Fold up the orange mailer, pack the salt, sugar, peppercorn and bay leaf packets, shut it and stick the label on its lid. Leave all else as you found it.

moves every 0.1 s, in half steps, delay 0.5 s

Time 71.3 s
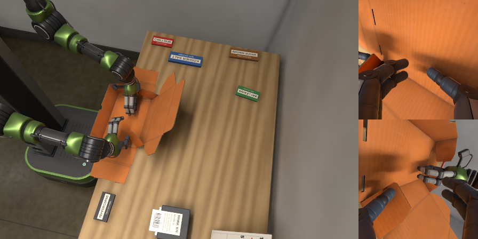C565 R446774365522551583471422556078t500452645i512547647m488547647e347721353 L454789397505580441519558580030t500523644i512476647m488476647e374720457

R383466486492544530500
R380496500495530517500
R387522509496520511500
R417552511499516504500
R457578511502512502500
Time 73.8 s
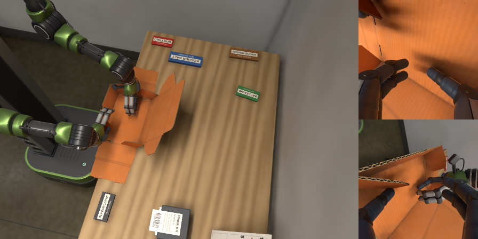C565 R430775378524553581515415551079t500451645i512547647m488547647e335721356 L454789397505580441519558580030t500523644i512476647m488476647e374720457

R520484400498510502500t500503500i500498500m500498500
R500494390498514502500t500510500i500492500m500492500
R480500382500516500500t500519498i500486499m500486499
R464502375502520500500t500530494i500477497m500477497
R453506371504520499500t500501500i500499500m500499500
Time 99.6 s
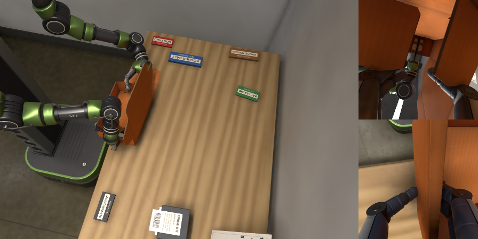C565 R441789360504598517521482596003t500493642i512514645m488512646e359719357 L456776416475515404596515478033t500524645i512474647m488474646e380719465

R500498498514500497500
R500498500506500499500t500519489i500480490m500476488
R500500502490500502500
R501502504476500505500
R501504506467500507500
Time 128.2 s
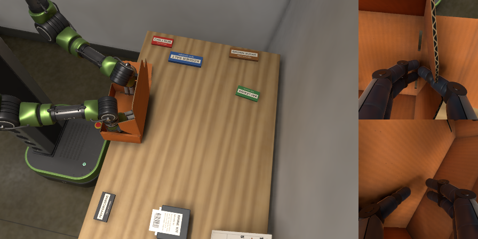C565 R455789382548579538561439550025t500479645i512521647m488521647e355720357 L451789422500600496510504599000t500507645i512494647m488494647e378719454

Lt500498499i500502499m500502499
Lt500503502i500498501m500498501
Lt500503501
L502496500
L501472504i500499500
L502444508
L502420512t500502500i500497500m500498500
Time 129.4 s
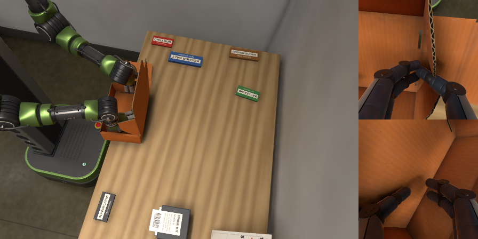C565 R455790382547579538561439550025t500479645i512521647m488521647e355720357 L451786423500600496510504599000t500505644i512496646m488497646e377719454

L522510547404532471500t500506500i500494500m500494500
L524536538411532463500t500503500
L526560519427524464500t500505500i500495500m500495500
L524572499445518471500i500496500
L508564472461516488500t500506500i500494500m500494500
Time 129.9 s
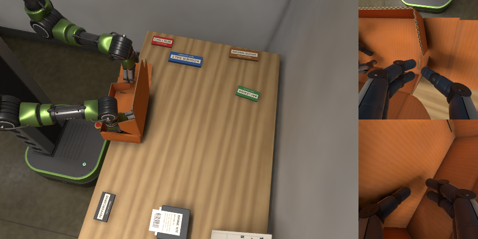C565 R455789382547579538561439550025t500479645i512521647m488521647e355720357 L452770428500595470517530594010t500514645i512487647m488487647e370721460

L490548451470516502500t500503500i500496500m500496500
L476526432482514512500t500505500i500494500m500494500
L471512418490510512500i500496500m500496500
L479504410t500506500i500494500m500494500
Rt500469503 L490506410501502504500t500504500i500497500m500497500
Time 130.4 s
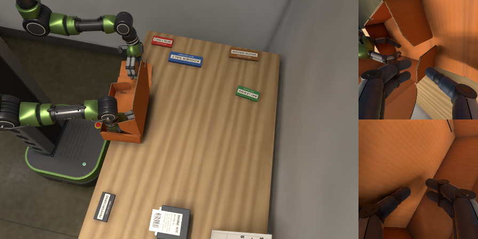C565 R454789382548579538561439550025t500479645i512521647m488521647e355720357 L457775433504562422544569557024t500521645i512480647m488480647e361721463

L506506419t500507500i500495500m500495500
L516508431504500501500
L527508441t500507500i500495500m500495500
L531508451t500506500
L524506466502500500500
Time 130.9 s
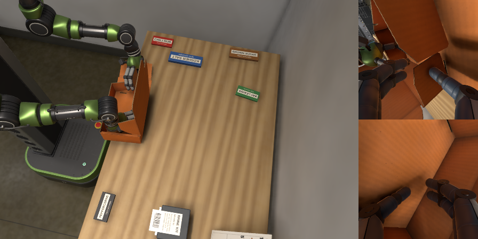C565 R455789382548579538561439550025t500479645i512521647m488521647e355720357 L454781420495551414546578543037t500528645i512473647m488473647e364721463

hold
hold
hold
Lt500499500
hold
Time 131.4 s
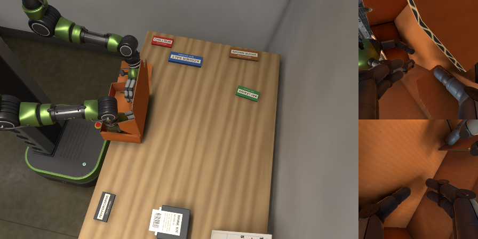C565 R454790382548579538561439550025t500479645i512521647m488521647e355720357 L457783407495552415545577545052t500536645i512467647m488467647e369721462

hold
Lt500498501
hold
Lt500498500
Lt500498500
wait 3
L498500502
L481492524498500500500t500500499
L464486552
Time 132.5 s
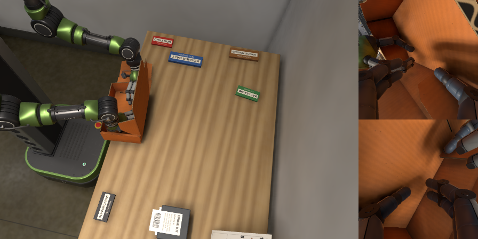C565 R454790382548579538561439550025t500479645i512521647m488521647e355720357 L458783405495553415545577545052t500536646i512466647m488466647e371720461

L461482580496500501500
L472480594494498501500
L485484595499488513500
L490490588503476526500
L476496570508460539500
L461498549510452547500
L453500520510452547500
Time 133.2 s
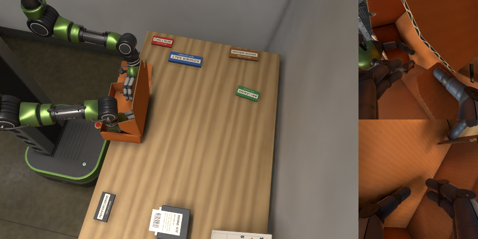C565 R454790382547579538561439550025t500479645i512521647m488521647e355720357 L454781411495552415545577545051t500535645i512466647m488466647e365721463

L460500492507462542500
L477502458502482528500
L496502433497500515500
Rt500470504 L499506416495510505500
L490506414494512501500
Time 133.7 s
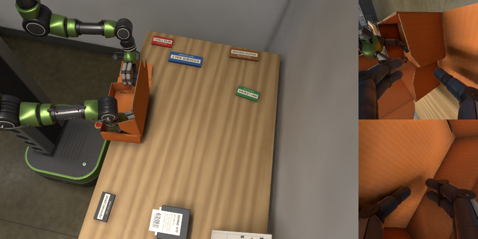C565 R454790382547579538561439550025t500479645i512521647m488521647e355720357 L449779428502553415522583552051t500535645i512466647m488466647e360721463

L476508423496510501500
L467508437t500501501
L459510451498504500500
L458512464
Rt500468504 L468508476500502500500
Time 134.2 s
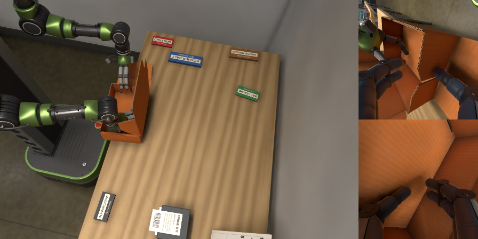C565 R454790382548579538561439550025t500479645i512521647m488521647e355720357 L445779421503555416499584555051t500535645i512466647m488466647e359721463

Rt500468503
hold
Lt500499500
hold
hold
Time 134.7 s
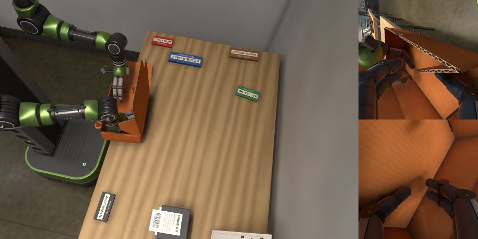C565 R454790382547579538561439550024t500480645i512521647m488521647e355720357 L438781408499553415501585553053t500536646i512466647m488466647e356720465

Rt500468503
L507500503
L529494521500498500500
L550490545500496500500i500501500m500501500
Rt500467503 L556488574500492500500t500494499i500504499m500505499
L544490595502490502500t500488497i500509498m500509498
L521482612502486500500t500478494i500517496m500517496
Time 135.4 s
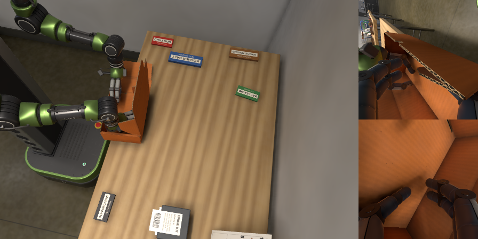C565 R454790382548579538561439550024t500479645i512521647m488521647e355720357 L436781407498553415502585553052t500536646i512466647m488466647e355720465

L501474624502482500500t500477492i500519495m500519495
L487470633498480500500t500480493i500518496m500518496
L484472640496480501500t500509504i500494503m500494503
L487480646494480499500t500516507
L492490647494480499500
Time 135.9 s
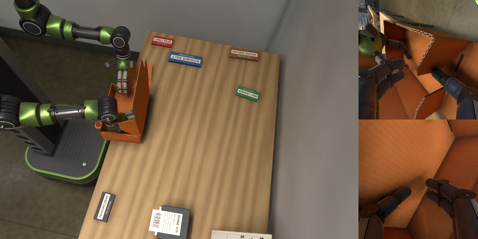C565 R454790382547579538561439550024t500479645i512521647m488521647e355720357 L444779419502553415499585553039t500528644i512472646m488472646e359721463

Rt500466503 L497510644491480498500
L499530633491482498500
L502546600494488499500
L503552563
L501556526
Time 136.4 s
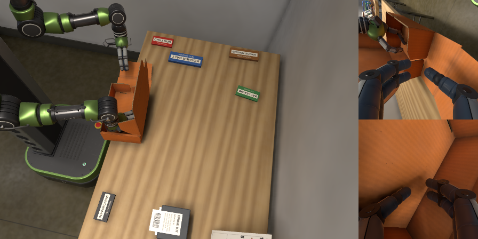C565 R454790382548579538561439550024t500479645i512521647m488521647e355720357 L442774447513551415492586550026t500522644i512478646m488478646e355720460

L500552500
L499540476
L497526458
L495514446
L494504444
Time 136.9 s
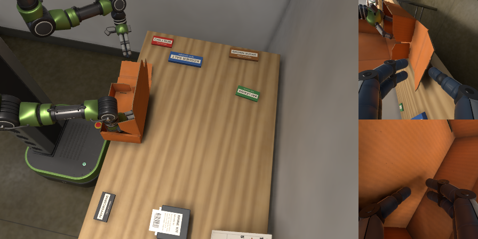C565 R454790382548579538561439550024t500479645i512521647m488521647e355720357 L443781469522546414489589545033t500526645i512475646m488475647e362721462

L495500458
hold
L500500490
hold
hold
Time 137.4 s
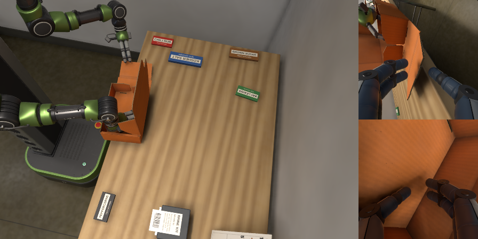C565 R454790382547579538561439550024t500479645i512521647m488521647e355720357 L442787464522547414488588545033t500526645i512475646m488475647e362721461

hold
L502480491502508500500t500498500i500501500m500502500
L505460483504516501500t500491497i500507498m500507498
L511438473506524501500t500497500i500502500m500502500
L518426468506528501500t500488496i500510497m500510497
L522416459504530501500t500481492i500515495m500515495
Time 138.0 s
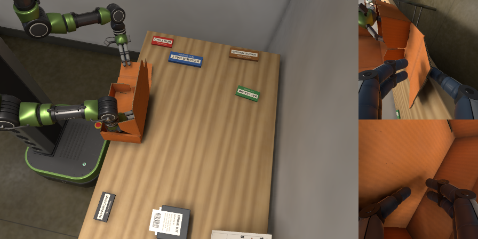C565 R454790382548579538561439550024t500479645i512521647m488521647e355720357 L442787460522547414488588545033t500526645i512475646m488475647e359721460

L526410448500532500500t500480492i500515495m500516495
L531410432498532500500t500509504i500494503m500494503
L537414421494530501500t500518507i500489505m500489504
L540422406492526502500t500520507i500487505m500487504
L537432394488522500500t500513503i500495501m500494501
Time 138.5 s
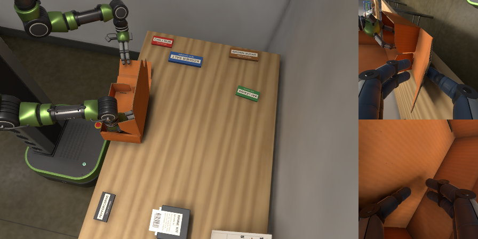C565 R454790382548579538561439550024t500479645i512521647m488521647e355720357 L443778456511550414494587550019t500518643i512481645m488482645e360721461

L533444383488516500500m500499500
R491524498500500502500 L526460380486508501500t500502501
R491524498 L516478382486502503500t500498500
L511494396486500503500t500496500
L504506422488498500500t500496499
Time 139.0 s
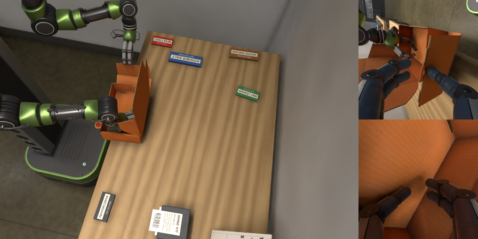C565 R455790382548579538561439550024t500479645i512521647m488521647e355720357 L449760441493548413504588548030t500526646i512479647m488478647e367721464

L502516449490496500500t500495499
L494528481494494499500t500496499
L491538506498494500500t500496499
L488546521507494496500
L487548525516496490500t500502500i500498500m500498500
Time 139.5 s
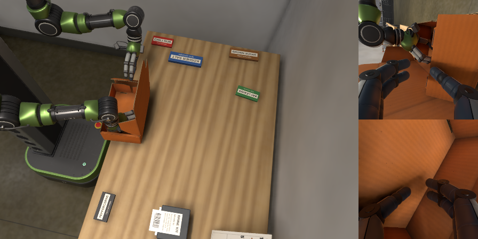C565 R455790382548579538562439550025t500479645i512521647m488521647e355720357 L453754418487541409505591540032t500528647i512479646m488478647e373720463

L485540515536498484500
L486528503553498479500t500506500i500496500m500496500
L490516492565496476500t500508500i500496500m500496500
L493512487566494474500t500509500
L498510488566492474500t500512501i500495500m500496500
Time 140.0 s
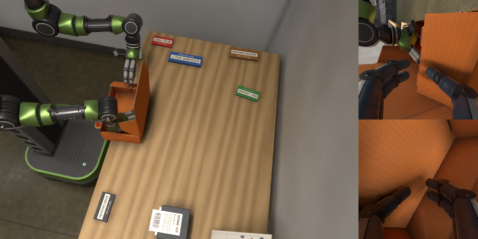C565 R455789382548579538562439550025t500479645i512521647m488521647e355720357 L452760416491539408505592539025t500521645i512479646m488478647e371720463

L500512488564490474500t500512501m500496500
L500512490562488475500t500514501i500495500m500495500
L498510488560486475500t500511500i500495500m500495500
L496508491556486476500t500504500i500494500m500495500
L496508491551488479500i500492500m500494500
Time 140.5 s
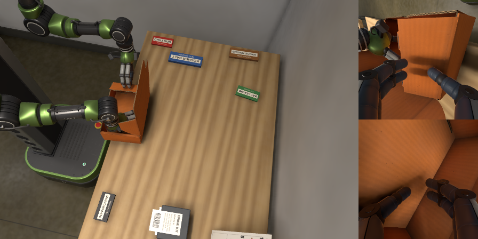C565 R455789382548579538561439550025t500479645i512521647m488521647e355720357 L450766418501571429516570570034t500525644i512474646m488474647e364721463

L498512492544488485500t500498500i500492500m500495500
L498514492539490490500t500501500i500491500m500494500
L501518494532492495500i500491500
L499526496525494501500
L501538496515496511500
